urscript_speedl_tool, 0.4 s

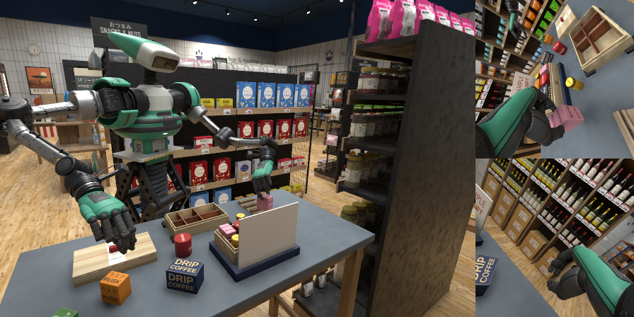R -247 327 466, 29 93 -21, 73 -36 -58, 11, tips 15 34 124, 24 60 125, 7 60 125, -10 40 66, -21 39 60. L 114 393 905, 28 94 -21, 61 -1 79, 18, tips 15 -24 124, 15 -69 125, 6 -45 62, -10 -43 56, -22 -42 51. Base. Camera 518, 0 26 97, 100 -1 0

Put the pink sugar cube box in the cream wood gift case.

speedl(in_tool([0.000, 0.000, 0.000, 0.00, 0.00, 0.00]), a=5) # right
rq_move(225) # right
set_thumb([0.000, 0.000, 0.000]) # right
set_index([0.000, 0.000, 0.000]) # right
set_middle([0.000, 0.000, 0.000]) # right
set_ring([0.000, 0.000, 0.000]) # right
set_little([0.000, 0.000, 0.000]) # right
speedl(in_tool([0.110, -0.143, -0.105, 0.06, -0.01, 0.18]), a=5) # left
rq_move(248) # left
set_thumb([0.000, 0.000, 0.000]) # left
set_index([0.000, 0.000, 0.000]) # left
set_middle([0.000, 0.000, 0.000]) # left
set_ring([0.000, 0.000, 0.000]) # left
set_little([0.000, 0.000, 0.000]) # left
set_base([0.000, 0.000, 0.000])
